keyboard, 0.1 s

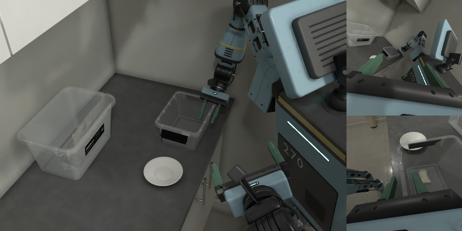R 129 988 1170, -36 66 -66, -92 -11 39, 42. L 140 560 534, -8 19 98, 92 -36 15, 110. Camera 1097, 0 64 77, 100 1 0

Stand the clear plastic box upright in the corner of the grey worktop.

R> x40
